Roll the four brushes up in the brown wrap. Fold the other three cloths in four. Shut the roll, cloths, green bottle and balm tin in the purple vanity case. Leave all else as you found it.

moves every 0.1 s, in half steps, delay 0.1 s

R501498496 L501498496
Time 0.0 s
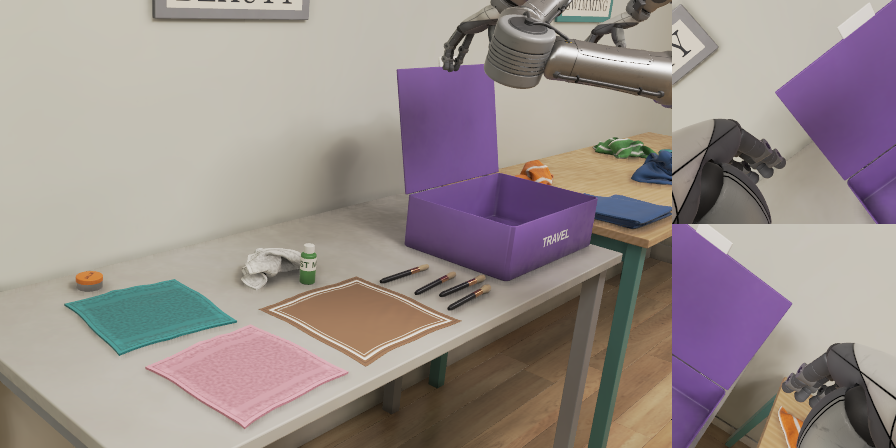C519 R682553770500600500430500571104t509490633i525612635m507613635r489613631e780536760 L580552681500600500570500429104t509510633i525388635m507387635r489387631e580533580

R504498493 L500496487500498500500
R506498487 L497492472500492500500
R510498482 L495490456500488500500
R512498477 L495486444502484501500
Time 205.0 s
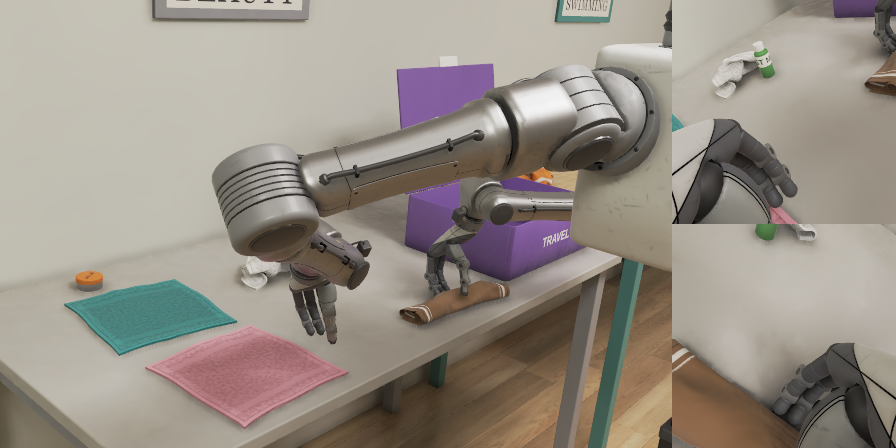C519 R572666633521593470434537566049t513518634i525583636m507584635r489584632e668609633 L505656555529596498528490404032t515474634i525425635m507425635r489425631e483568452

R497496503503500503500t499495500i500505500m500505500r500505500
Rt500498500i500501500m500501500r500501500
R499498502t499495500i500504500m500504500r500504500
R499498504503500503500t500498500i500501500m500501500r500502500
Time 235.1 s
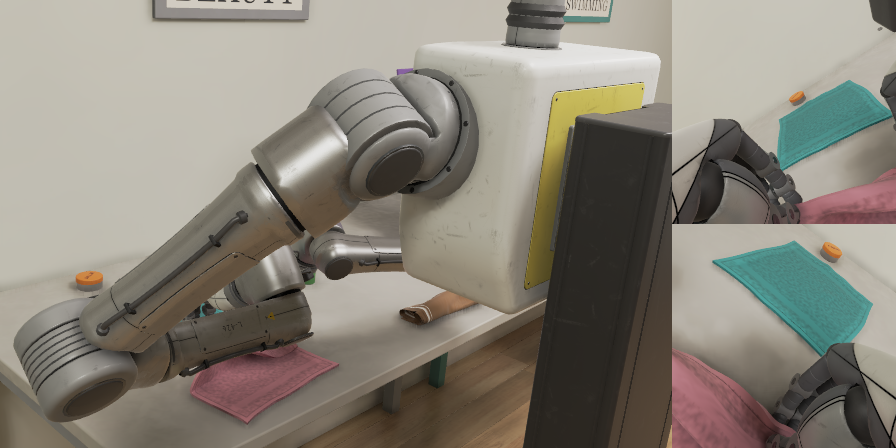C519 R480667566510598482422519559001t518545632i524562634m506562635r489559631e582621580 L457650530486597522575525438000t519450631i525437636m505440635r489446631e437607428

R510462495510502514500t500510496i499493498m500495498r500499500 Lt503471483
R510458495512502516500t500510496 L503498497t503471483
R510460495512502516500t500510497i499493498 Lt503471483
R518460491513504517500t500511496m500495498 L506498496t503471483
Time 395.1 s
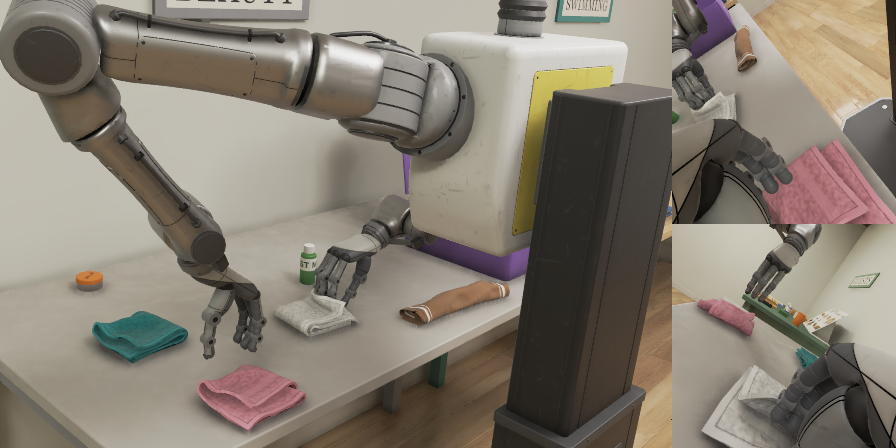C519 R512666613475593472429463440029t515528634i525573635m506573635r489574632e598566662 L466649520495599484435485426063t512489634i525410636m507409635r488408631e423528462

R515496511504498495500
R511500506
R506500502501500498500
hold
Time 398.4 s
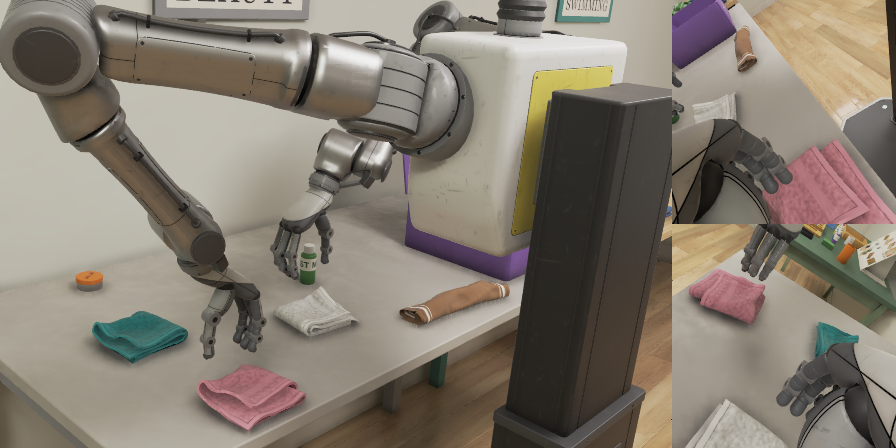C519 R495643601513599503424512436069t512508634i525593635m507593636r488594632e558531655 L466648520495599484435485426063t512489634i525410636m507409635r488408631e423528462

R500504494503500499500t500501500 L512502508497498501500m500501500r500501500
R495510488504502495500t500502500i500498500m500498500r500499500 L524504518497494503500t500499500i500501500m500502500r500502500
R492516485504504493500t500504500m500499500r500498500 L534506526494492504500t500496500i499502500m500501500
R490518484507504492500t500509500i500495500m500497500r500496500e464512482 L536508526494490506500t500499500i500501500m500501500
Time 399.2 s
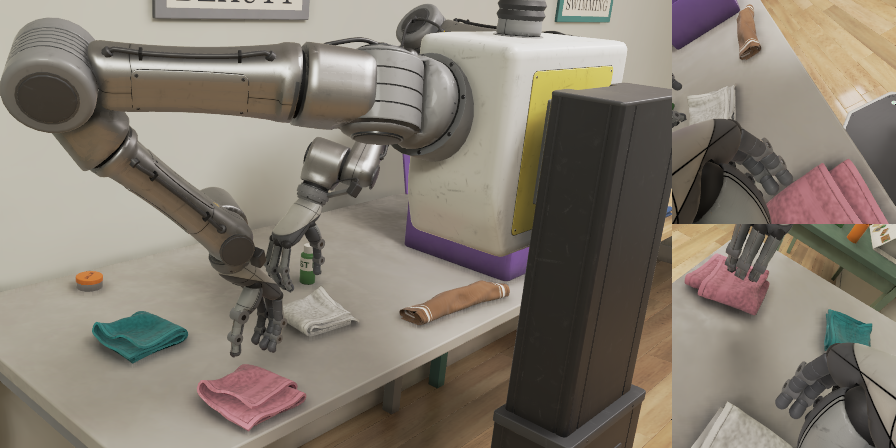C519 R491650596522597510424523440059t513514634i525589635m507590636r489589632e546535649 L476652528492597476444476421054t513483634i525414636m507412635r488412631e420543472

R494528487506502494500t500501500m500498500r500497500 L532518523494492504500t500501500r500501500
R495528488504502495500t500506500i500496500m500496500r500497500 L526520517497494503500t500498500i500502500r500502500
R498528493t500501500i500498500m500497500 L518520510499496504500t500493499i500505500m500503500
R501528496t500504500i500497500m500498500r500498500 L509524505t500499500i500502500r500502500
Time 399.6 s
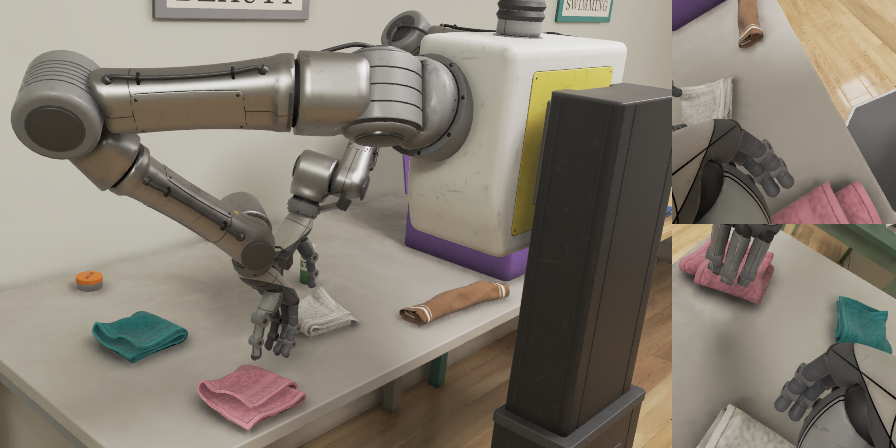C519 R490656593527595513424529442048t514520634i525584636m507585635r489586632e540539645 L482656532490595472449471419051t513482634i525416636m507413635r488414631e420552479

R504532499502500501500t500498500m500498500 L504528501t500497500i500502500m500502500
R506534502r500498500 L503532499t500503500i500499500m500502500r500502500
R504530501 L501530498
R504522501 L501526498
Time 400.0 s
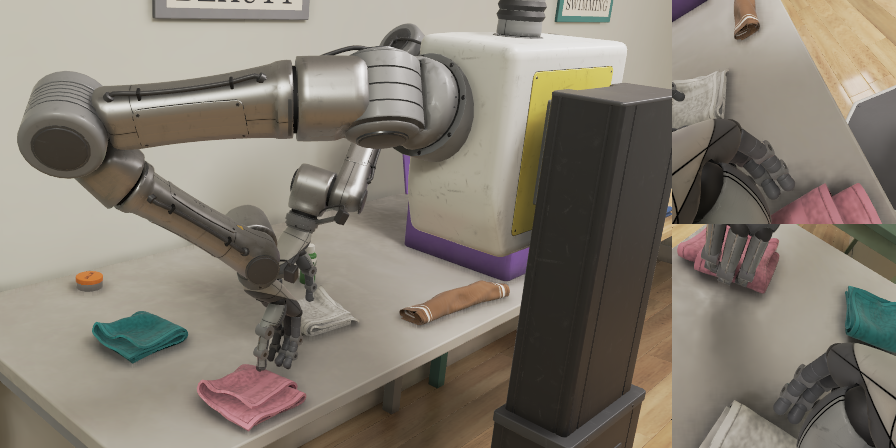C519 R490664593528595513424530443047t513519634i525583636m507583635r489583632e540546645 L482664533490595472450470419047t513480634i525417636m507417635r488417631e421558479

R504512501 L503514499500500500500
hold
L503498499
R503498499
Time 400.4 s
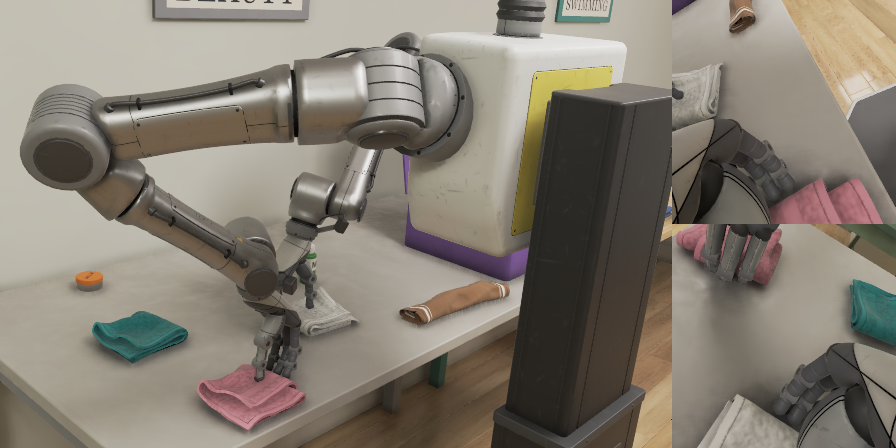C519 R490666594527595513424530442047t513519634i525583636m507583635r489583632e540548645 L482666533490595472450471419048t513481634i525417636m507417635r488417631e421559479

hold
hold
R504502501499500502500 L502502501
R504504501497500503500 L503506499503500499500
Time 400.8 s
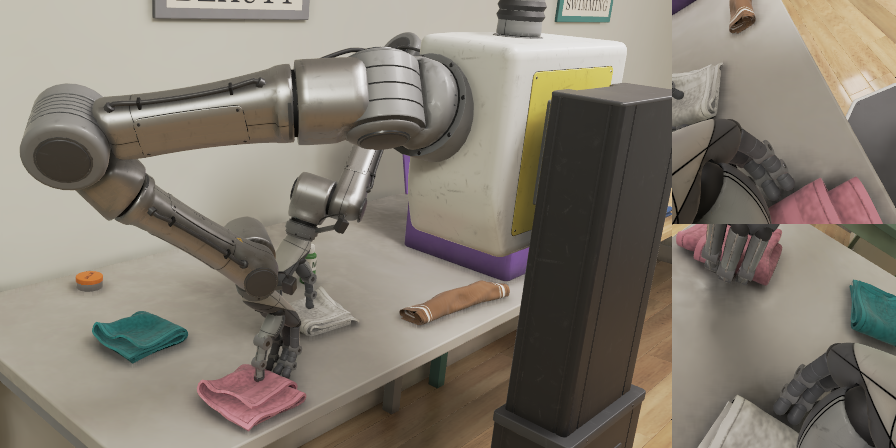C519 R490666593527595513424530442047t513519634i525583636m507583635r489583632e541549645 L482666532490595472450471419048t513481634i525417636m507417635r488417631e421559479

R504508501497500503500 L503508499505500497500
R504508499497500503500 L501508498505500497500
R504508499499500504500 L503508499
R504506501499500504500 L503506499503500499500i500501500r500501500
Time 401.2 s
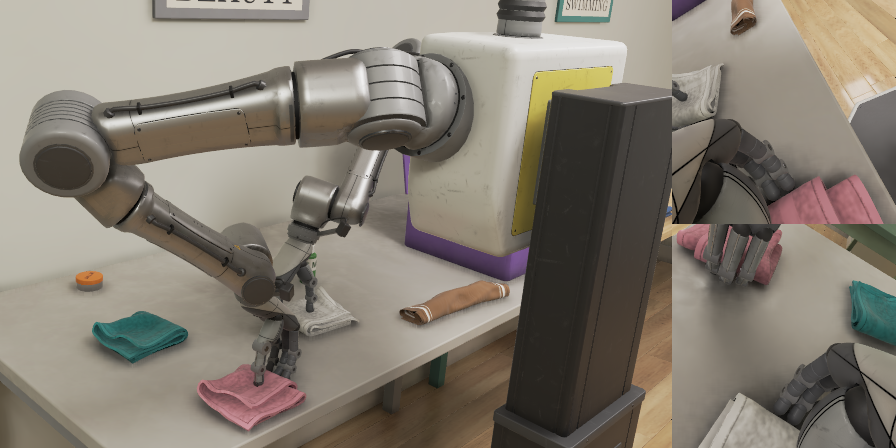C519 R490668593525596511423527442047t513519634i525583636m507583635r489583632e543552647 L482668532491596474449474418048t513481634i525417636m507417635r488417631e422561477

Ri500499500m500499500 Lt500499500m500501500
R504500499500500500500t500501500i500498500m500498500r500497500 L503500499499500502500t500498500i500502500m500502500r500502500
R504498501501500498500t500503500m500499500r500495500 L501500498t500496500i500503500m500501500r500504500
R506498502503500497500t501509499i500495499m500498499r500494500 L501498496495500503500t501488498i499507498m500503499r500506500
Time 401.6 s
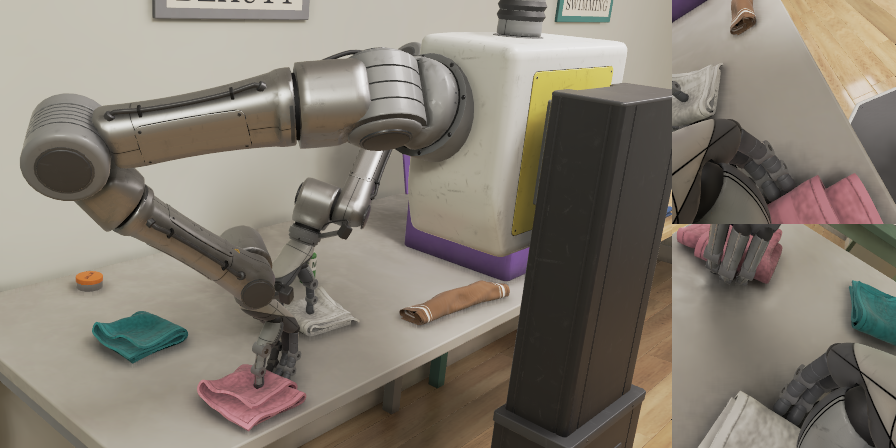C519 R490668594525596511423527442044t514521634i525581636m506581635r489580632e544552647 L482668532491596474450473418043t514479634i525420636m507419635r488420631e422562476

R506500502504500495500t500501500i500498500m500499500r500498499 L499498496495500503500t502480496i499511498m500506499r500505500
R506500502504500495500t500502500i500496500m500495500r500498500 L501498498494500504500t502479496i499512498m500507499r500504500
R506498502504500495500t500502500 L501500496494500504500t501485496m500506499r500504500
R506498502504500495500i500495500m500495500r500496500 L501500496494500504500t500490497i500507498m500506499r500505500
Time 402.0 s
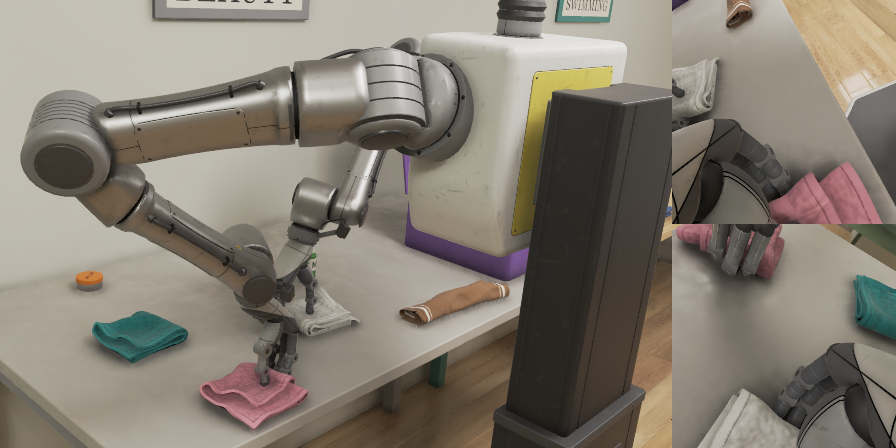C519 R491668594528595514424531443037t514524634i525577635m506577635r489577632e541550645 L481668531489595471450469419016t517460631i524431634m507426634r488425631e421561479

R506498502504500495500t500501500i500499500m500500501 L501500496492500504500t499493498i500506499m500505499r500506500
R506498502506500494500t500508499i500495499m500498500r500495500 L501500496492500504500t499495499m500505500
R506500502506500494500t501517497i499491498m500495499r500496500 L501500498492500504500t499494499i499506499r500504500
R506500502506500494500t502521494i499488497m500493497r500496500 L499500496492500504500t499492498i499507498m499504499r500503500
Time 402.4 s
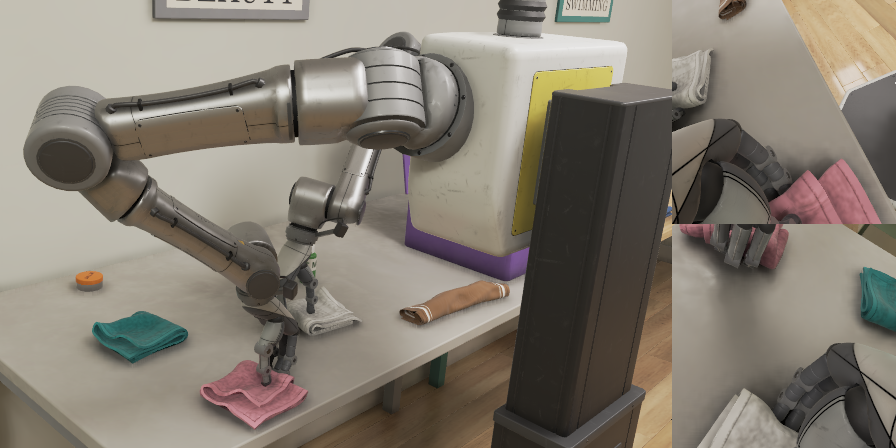C519 R492668595532593517426536444025t516532633i525571635m506574635r489572632e537547642 L481668530486593466451464421011t517459631i524433634m507430634r489431632e421560483

R504498501506500494500t501517495i499490498m500493498r500496500 L499500497492500506500t500492498i499507498m499505499r500503500
R503500503507500492500t500511496i499492498m500495499r500496500e474484477 L501500498491500508500t500492497r500503500
R506502502508500488500t500509498m500496500e473486474 L503500499489500509500t500491497i500508498
R506500502511500487500t500510497i500493498m500496499r500497500 L501500498487500508500t500490497m500504499r500502500
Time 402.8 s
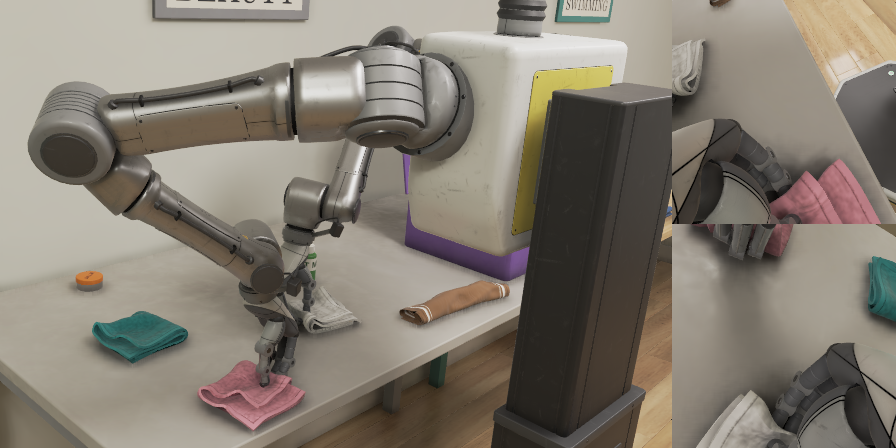C519 R492668596538590522428544446010t517541631i524565634m507568634r489568632e532544638 L481668530482590460453456423009t517458631i524434634m506432634r489434632e421560489

R504500499508500490500t500510497r500497500e478496478 L501500498487500506500t500489497i500508498
R504500501506500494500t500511496i499492498m500496499r500496500e492502491 L501500498492500506500t500489496i499509498m500504499r500502499
Rt500511496i499492498 Lt500488496m500505499r500503499
R504500499t500512496m500496500 Lt500488496
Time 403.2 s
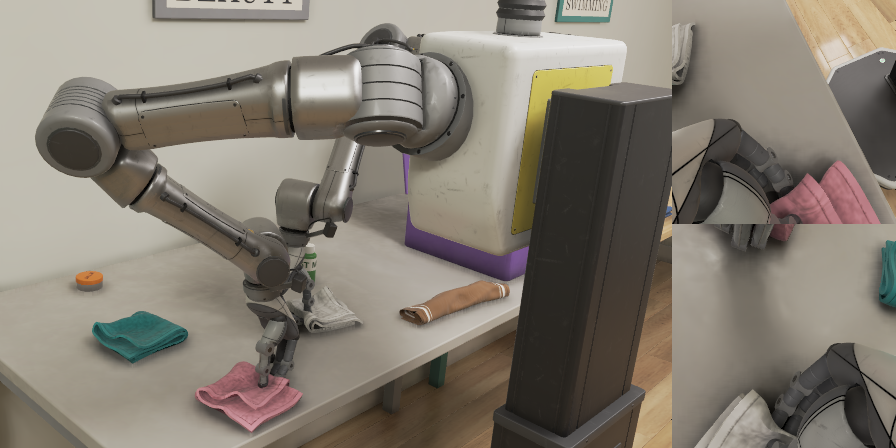C519 R493668596543586526431550448009t517541632i524565634m507567634r489565632e529544635 L480668529478586455455450426008t517459632i524435634m506433634r489435631e421559494

Rt500512496i499492498 Lt500488496i499509497r500503500
Rt500513496i499491498m500496499r500498499 Lt501487495i499510497m500505498r500503500
Rt501513496m499496499 Lt501486495
R504498501t501514496i499490497m499495499r500497500 Lt501486495
Rt501515495r500497500 L504498499t501486495m500505498
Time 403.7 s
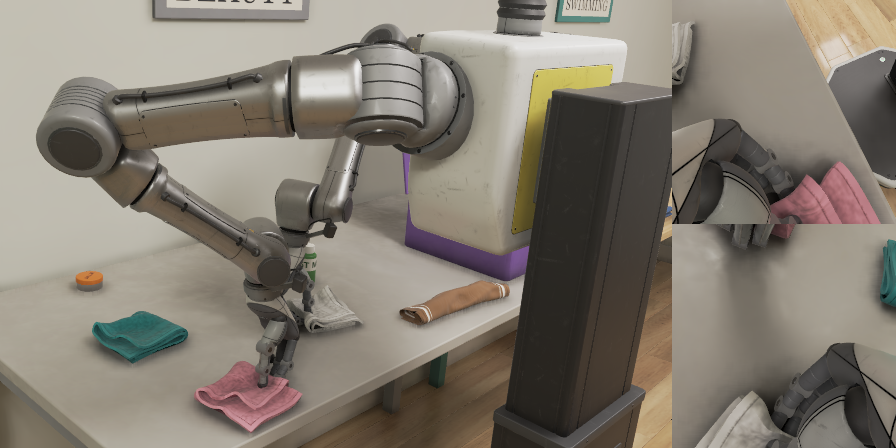C519 R493668596543586526431550448008t517541632i524564635m506565635r489563632e529544635 L480669529479586455455450426008t517459632i524436635m506434634r489437632e421559494

Rt501515494i499489496m500495498r500497500 Lt501486495
R503498499t501515494m500494498 L503496499t501486495
Rt501515494 L502496501498500499500t501486495i499510497
Rt501515494 Lt501486495
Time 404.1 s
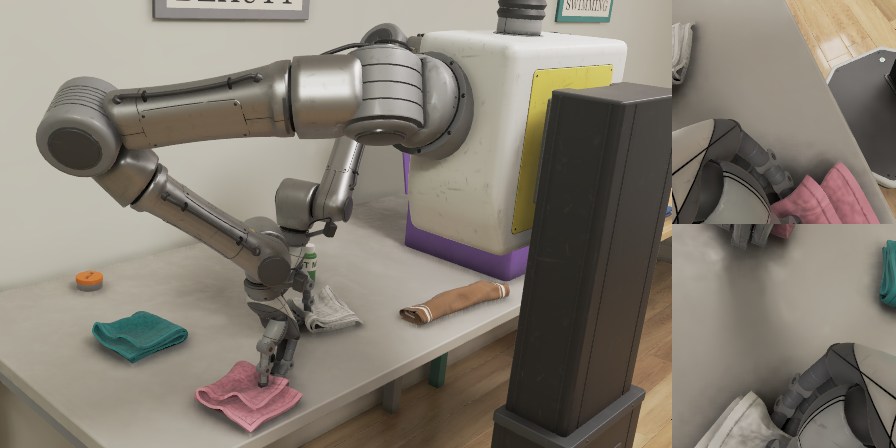C519 R493668596543586526431550448007t517541632i525564635m506564635r489562632e529544635 L480668529479586454455450426008t517459632i524436635m506434634r489437632e421559494

R504498501t501516494r500498499 L502498501500500500500t501485495r500502499
Rt501516494 L503498499t501485494m500506498
Rt501516494 Lt501485494i499510496r500503500
R503498499t501516494 Lt501485494i499511496
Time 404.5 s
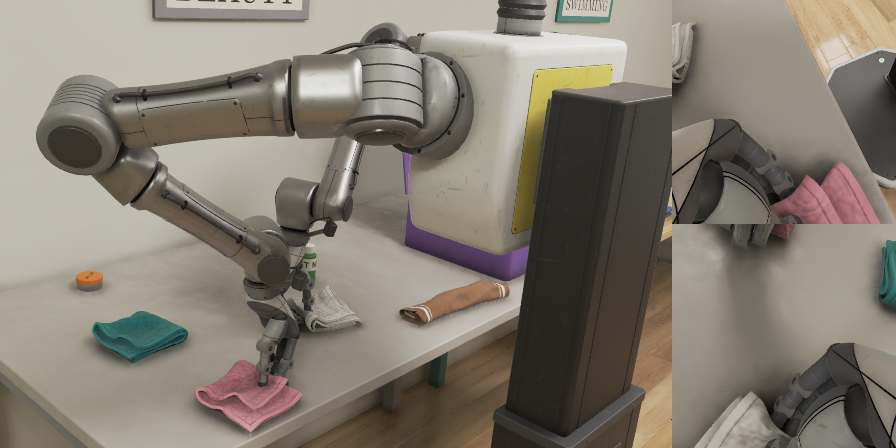C519 R493668596543586526431550448007t517541632i525564635m506564635r489561631e529543635 L480668529479586454455450426007t517459632i524436635m506434635r488437632e421558494

Rt501516494r500498500 Lt501485494
Rt501516494 Lt501485494r500502499
Rt501516494 Lt501485494
Rt501516494 Lt501485494
Rt501516494 Lt501485494
Rt501516494 Lt501485494
Rt501516494 Lt501485494
R506498500t501516494 Lt501485494
Rt501516494 Lt501485494
Rt501516494 Lt501485494
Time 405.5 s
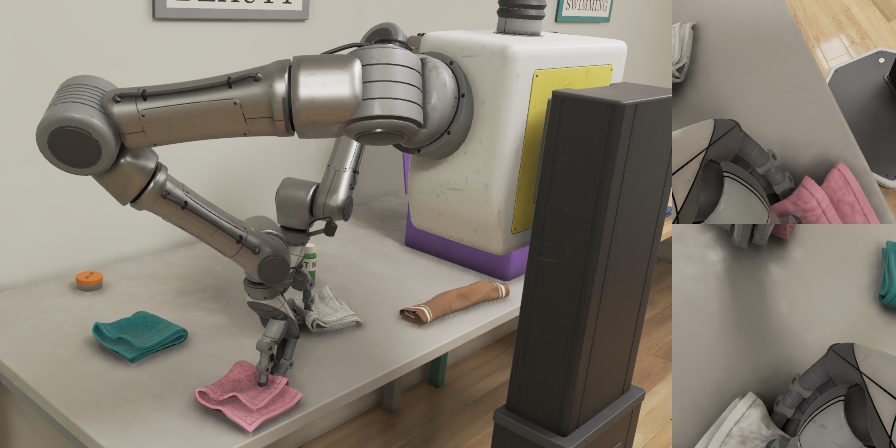C519 R493668596543586526431550448007t517541632i525564635m506564635r489561632e529543636 L480668529479586454455450426007t517459632i525437635m506435635r488438632e421558494

Rt501516494 Lt501485494
Rt501516494 Lt501485494
Rt501516494 L503496499t501485494
R506490502t501516494 L501488498500502500500t501485494e497486503
R508480502497498501500t501516494 L497480495503502499500t501485494e495474496
R510472503t501516494 L496472492503504499500t501485494e492468485
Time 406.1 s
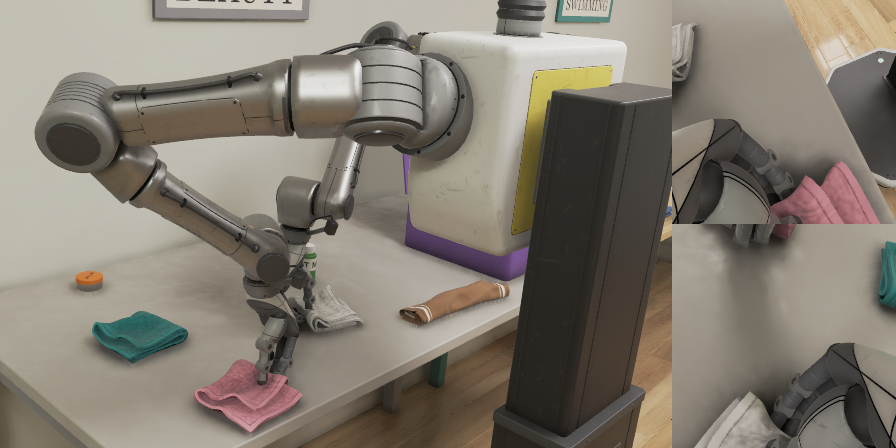C519 R494666596543587525431550447007t517541632i525564635m506564635r489561632e530542636 L480666529479587455454451426007t517459632i525437635m506435635r488438632e421556494

R513466506497498503500t501516494 L493466489503504499500t501485494e495466482
R516464507497496503500t501516494 L490464486503504499500t501485494e495460477
R517462512t501516494 L485462487503504497500t501485494
R518462514499496504500t501516494 L481462487503506497500t501485494
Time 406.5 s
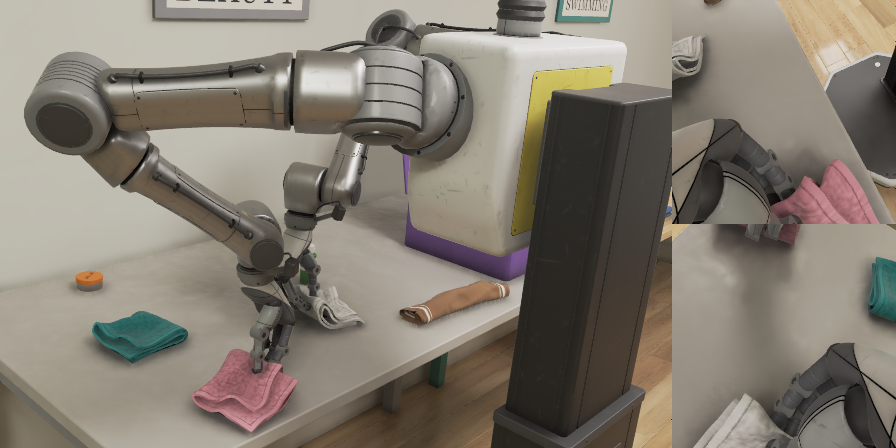C519 R496659598541588525431547445007t517541632i525564635m506564635r489561632e534535640 L477659526479588458451453427007t517459632i525437635m506435635r488438632e420548488

R521460519497496503500t501516494 L474460489503506499500t501485495
R523460520497496503500t501516494 L473460491503506499500t501485495
R523462520497498503500t501516494i498488496 L476460496503506497500t501485494e503450472
R520464517497498503500t501516494 L480462504t501484494m500506498r500502499e504462476
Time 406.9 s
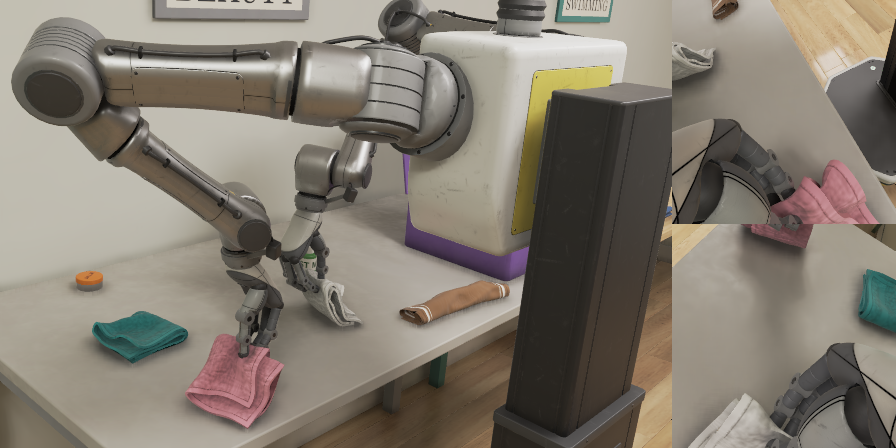C519 R500651602537590524431544442007t517541632i525564635m506564635r489561632e541528645 L471651525479590461447456428007t517459632i525436635m506434635r488438632e420538480

R518466516497496501500t501516494 L484464512503504499500t501484494
R515466518497496501500t501516494 L484466518503504499500t501485494
R513466517497498501500t501516494m500494498e525474512 L482468522503504499500t501485494e503466503
R513466519497498501500t501516494e532484519 L482466528503504499500t501484494e504472501
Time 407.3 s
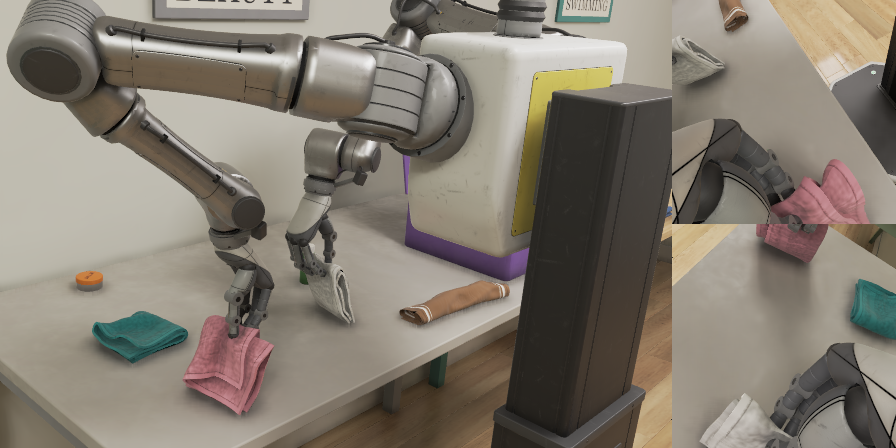C519 R502644605535591523432542440007t517541632i524564635m506564635r489561632e546521647 L467644528479591464444459428007t517459632i525436635m507435635r488438632e420530478

R511468518497498501500t501516494 L482466530503506499500t501484494e504470508
R511468518497498503500t501516494 L479468531503506499500t501485494
R510470516t501516494 L477470531503504499500t501485494e504466514
R507472517499498502500t501516494 L479470531501504498500t501484494e503476511
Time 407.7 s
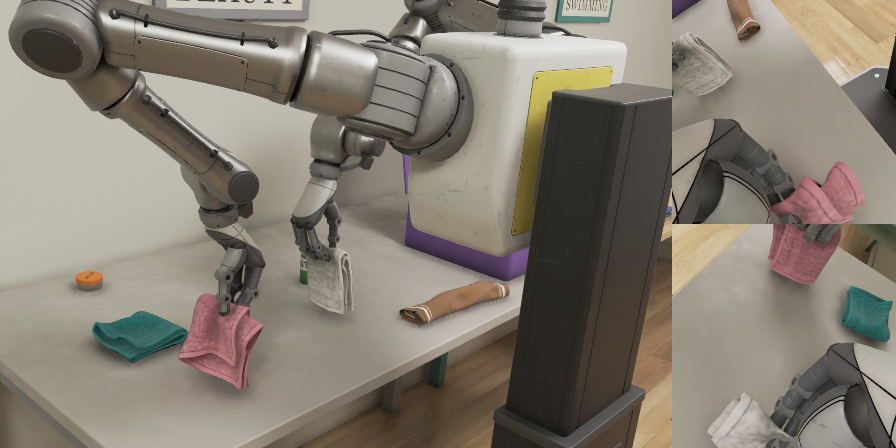C519 R504637609533592522432539438007t517541632i524564635m506564635r489561632e553516650 L462637535479592466441461429007t517459632i525436635m507435635r488438632e421524479

R506474515499498502500t501516494 L481472532501504498500t501485494e502478513
R506476515497498501500t501516494 L482476528503502499500t501485494e504474520
R506480513t501516495e515490505 L485480527503502499500t501485494
R505486510499498502500t501516495e518504510 L491484522t501485494
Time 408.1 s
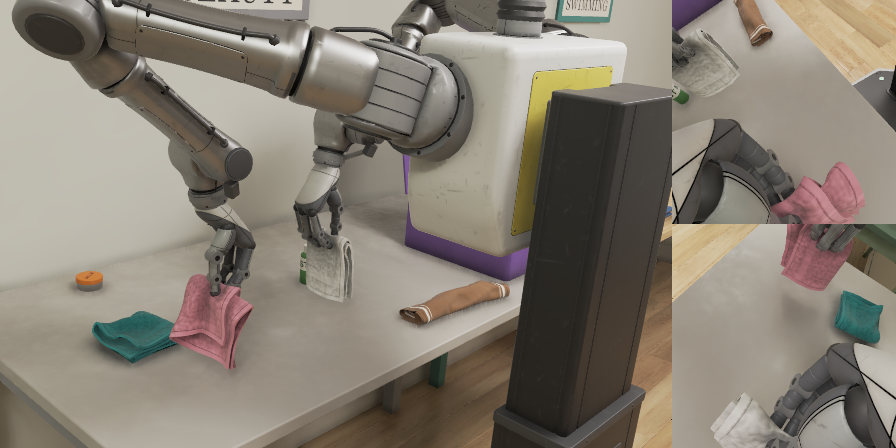C519 R504632613532592521432538437007t517541633i524564635m506564635r489561632e556512650 L458632541480593468439463430007t517458632i525436635m507435635r488438632e422519482

R504490506t501516494r500498499e515510511 L494488517t501485494
Rt501516494i499487496r500497499e506506506 L499492510t501485494
Rt501516493m500493497 Lt501485494
R503498499t501516494 Lt501485494
